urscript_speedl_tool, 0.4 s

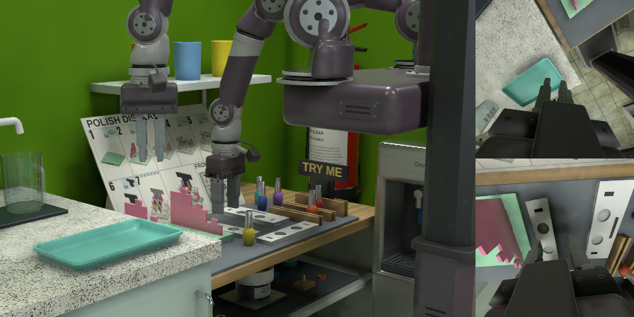R -28 428 1628, 0 100 0, 55 0 83, 52. L -151 231 1231, 1 100 0, 100 -1 8, 19. Base. Camera 493, 0 19 98, 100 0 0

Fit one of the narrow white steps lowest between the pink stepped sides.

speedl(in_tool([-0.038, -0.051, 0.023, -0.01, -0.02, 0.06]), a=5) # right
rq_move(113) # right
speedl(in_tool([0.000, 0.000, 0.000, 0.00, 0.00, 0.00]), a=5) # left
rq_move(204) # left
set_base([0.000, 0.000, 0.000])
